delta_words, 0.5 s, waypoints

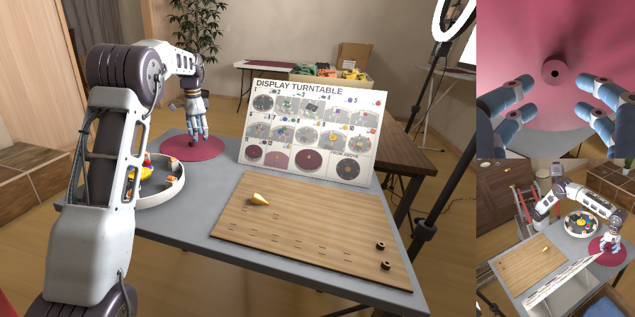R -138 361 845, 8 100 3, -40 0 92, 44, tips 18 -30 147, 18 30 147, -18 30 147, -18 -30 147. Base. Camera 1168, 2 48 88, 100 -5 0

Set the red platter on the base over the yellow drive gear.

R left 3 down 21 near 1 close 1t500501500i500500500m500499500r500500500 B500500500
